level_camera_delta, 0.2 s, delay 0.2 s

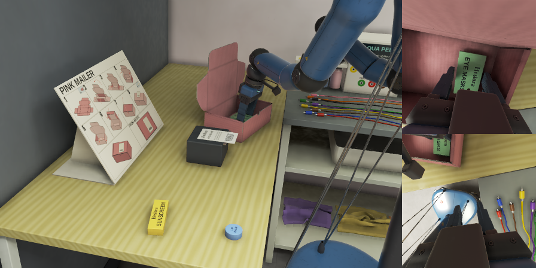R 398 477 1431, -21 97 -7, 24 12 96, 34. L 187 588 1416, -15 98 10, 56 0 83, 61. Base. Camera 617, 1 43 90, 100 -3 0

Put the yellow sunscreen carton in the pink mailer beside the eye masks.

R500500500 L497417484500500500500 B500500500
